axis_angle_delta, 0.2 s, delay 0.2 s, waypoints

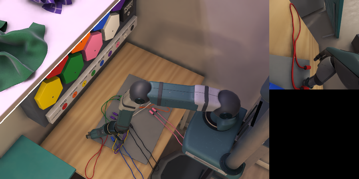R 614 214 29, 46 -21 -86, 61 78 14, 48, tips 15 3 124, 15 90 125, 6 44 74. Base. Camera 95 681 1493, 27 -48 -83, -86 -51 1

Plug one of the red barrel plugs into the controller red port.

position: -0.2 -0.5 -0.2; rotation: -0.83 0.48 0.29 2.9; gripper: 2.7; thumb: 0.1 1.4 -1.8; index: 0.1 -1.8 -1.8; middle: -0.1 0.0 0.0
base: 0.0 0.0 0.0
